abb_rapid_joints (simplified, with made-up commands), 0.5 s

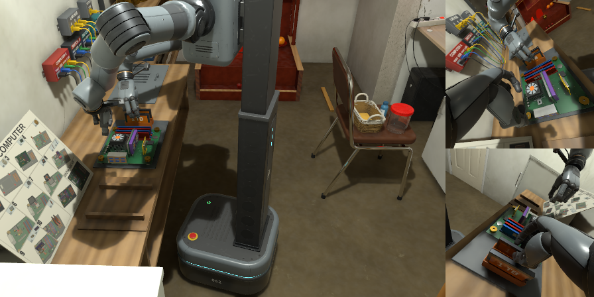R joints 29 26 -55 99 76 -70 -48, 379 58 81, -19 4 -98, -29 95 9, 14, tips 16 31 123, 25 63 124, 6 62 124, -13 42 58. L joints 7 108 -47 136 106 -17 -43, 356 294 155, 0 0 -100, -49 87 0, 16, tips 17 -24 108, 26 -69 109, 6 -44 75, -13 -40 66. Torso joints 764. Base. Camera -342 1202 872, 24 -77 -60, -96 -29 0
T_ROB_R: MoveAbsJ [29.5,25.6,-54.8,98.6,76.4,-70.4,-48.4], v10, fine, tool0;
T_ROB_R: g_MoveTo 14.4;
T_ROB_R: Set_thumb [16.4,31.1,123.2];
T_ROB_R: Set_index [24.9,62.6,124.5];
T_ROB_R: Set_middle [5.6,61.6,123.8];
T_ROB_R: Set_ring [-13.4,42.0,58.3];
T_ROB_L: MoveAbsJ [7.5,107.8,-46.6,136.0,105.6,-16.9,-43.3], v10, fine, tool0;
T_ROB_L: g_MoveTo 16.0;
T_ROB_L: Set_thumb [17.3,-23.8,107.7];
T_ROB_L: Set_index [26.0,-68.9,109.1];
T_ROB_L: Set_middle [5.6,-43.7,74.7];
T_ROB_L: Set_ring [-13.1,-40.0,66.2];
Set_torso [764.3];
Set_base [0.0,0.0,0.0];

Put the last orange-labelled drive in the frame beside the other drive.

T_ROB_R: MoveAbsJ [29.8,26.3,-54.2,100.6,76.7,-71.4,-46.8], v30, fine, tool0;
T_ROB_R: g_MoveTo 15.6;
T_ROB_R: Set_thumb [16.4,30.7,123.7];
T_ROB_R: Set_index [25.0,62.5,124.6];
T_ROB_R: Set_middle [5.6,62.8,123.7];
T_ROB_R: Set_ring [-13.3,40.5,66.6];
T_ROB_L: g_MoveTo 16.3;
T_ROB_L: Set_thumb [17.2,-23.9,107.7];
T_ROB_L: Set_index [25.6,-69.0,109.1];
T_ROB_L: Set_middle [5.6,-43.7,74.3];
T_ROB_L: Set_ring [-13.2,-40.0,66.3];
